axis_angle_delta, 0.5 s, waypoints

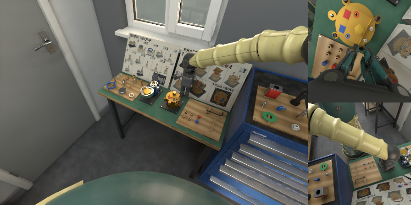R 782 173 838, 0 0 -100, 99 13 0, 18. Camera 119 38 1473, 60 31 -74, 46 -89 0

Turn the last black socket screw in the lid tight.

position: 1.8 1.1 0.0; rotation: 0.00 0.01 1.00 57.0; gripper: 1.5
